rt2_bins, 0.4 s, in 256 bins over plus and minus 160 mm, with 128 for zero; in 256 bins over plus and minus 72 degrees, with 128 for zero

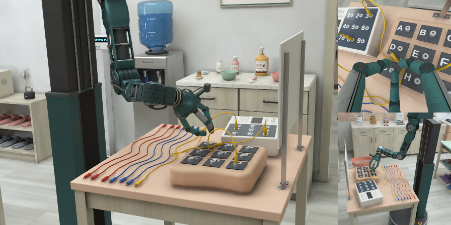R 462 -97 135, 50 38 -78, -9 -87 -49, 21, tips 0 -19 152, 16 9 152, -16 9 152. Base. Camera 912 -1449 552, -39 89 -24, 92 39 -4

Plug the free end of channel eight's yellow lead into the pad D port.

0 139 139 117 142 147 101 220 128 128 128 128 128 128 128 128 128 128 128 128
